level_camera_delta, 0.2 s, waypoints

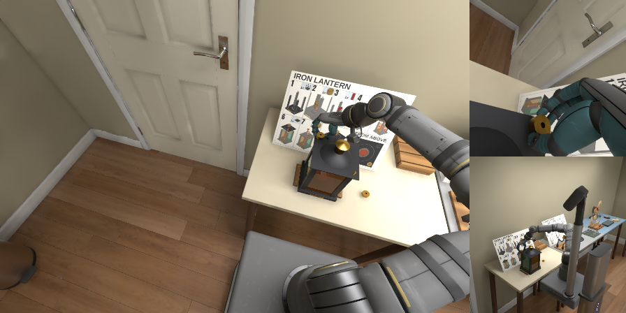R 286 552 459, 1 100 0, -66 0 75, 20, tips 13 22 104, 20 55 105, 5 55 105. Base. Head 16 56. Camera 747, 0 83 56, 100 0 0

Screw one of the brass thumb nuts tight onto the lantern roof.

R500500501499547500483t502523492i499489496m500491496 B500500500 E500500
